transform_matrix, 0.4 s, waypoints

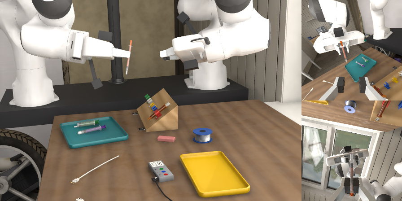R 544 -69 982, 21 96 -19, -96 17 -21, 5. L 566 40 974, -36 -91 -20, -85 41 -35, 26. Camera 1642 -246 1162, -94 21 -27, 22 97 -3
right matrix: 0.172 -0.962 0.210 0.544 -0.230 0.168 0.959 -0.069 -0.958 -0.213 -0.192 0.982; gripper: 0.005
left matrix: -0.399 -0.846 -0.355 0.566 -0.048 0.406 -0.913 0.040 0.916 -0.347 -0.202 0.974; gripper: 0.026

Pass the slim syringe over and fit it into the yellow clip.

right matrix: 0.246 -0.936 0.252 0.545 -0.072 0.242 0.968 -0.059 -0.966 -0.257 -0.008 0.997; gripper: 0.000
left matrix: -0.258 -0.929 -0.267 0.571 0.063 0.259 -0.964 0.010 0.964 -0.265 -0.009 0.966
